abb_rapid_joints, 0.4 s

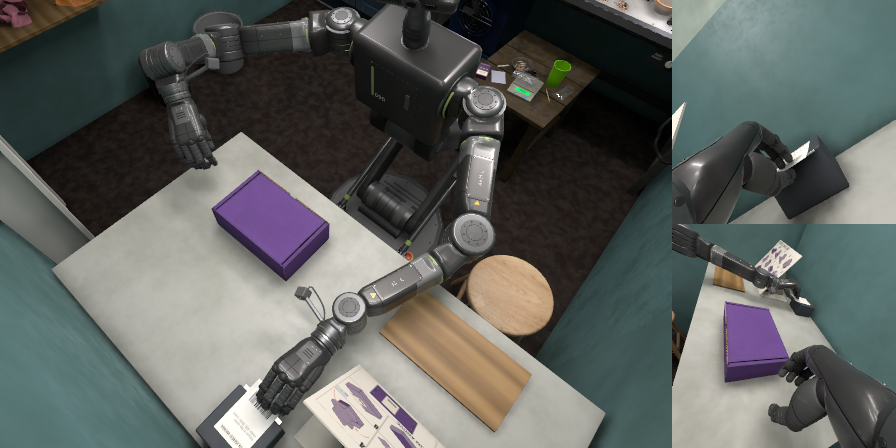R joints 90 47 -53 83 103 -83 -14, 558 -205 998, -12 18 -98, 60 80 8, 41, tips 15 19 124, 22 75 125, 4 75 126, -12 76 122, -27 77 109. L joints 86 33 -78 53 -18 -19 97, 845 286 941, 79 0 -62, -62 1 -79, 7, tips 15 -35 124, 21 -57 125, 4 -56 126, -13 -53 122, -28 -57 110. Torso joints 190. Base. Camera 865 449 1804, -39 -32 -86, -67 74 2
T_ROB_R: MoveAbsJ [89.5,46.9,-52.7,82.6,102.5,-83.0,-14.1], vmax, fine, tool0;
T_ROB_R: g_MoveTo 41.3;
T_ROB_R: Set_thumb [14.9,18.8,124.4];
T_ROB_R: Set_index [21.5,75.0,125.4];
T_ROB_R: Set_middle [4.0,75.1,125.6];
T_ROB_R: Set_ring [-12.4,75.6,121.6];
T_ROB_R: Set_little [-27.2,77.3,109.4];
T_ROB_L: MoveAbsJ [85.6,32.7,-78.2,52.8,-17.8,-19.1,96.7], vmax, fine, tool0;
T_ROB_L: g_MoveTo 6.5;
T_ROB_L: Set_thumb [15.3,-35.0,124.4];
T_ROB_L: Set_index [21.1,-57.5,125.2];
T_ROB_L: Set_middle [4.2,-55.6,125.9];
T_ROB_L: Set_ring [-12.6,-52.8,122.2];
T_ROB_L: Set_little [-27.6,-57.1,109.7];
Set_torso [189.5];
Set_base [0.0,0.0,0.0];

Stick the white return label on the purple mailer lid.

T_ROB_R: MoveAbsJ [89.5,46.8,-52.7,82.4,102.5,-83.0,-14.1], vmax, fine, tool0;
T_ROB_R: Set_thumb [15.0,18.9,124.5];
T_ROB_R: Set_middle [4.0,75.2,125.6];
T_ROB_R: Set_ring [-12.4,75.7,121.6];
T_ROB_R: Set_little [-27.2,77.5,109.4];
T_ROB_L: MoveAbsJ [85.6,32.5,-78.1,52.5,-17.8,-19.0,96.7], vmax, fine, tool0;
T_ROB_L: g_MoveTo 0.0;
T_ROB_L: Set_thumb [15.1,-37.8,123.9];
T_ROB_L: Set_index [21.1,-51.3,125.3];
T_ROB_L: Set_middle [4.2,-53.0,125.3];
T_ROB_L: Set_ring [-12.5,-50.5,122.1];
T_ROB_L: Set_little [-27.5,-52.9,108.7];
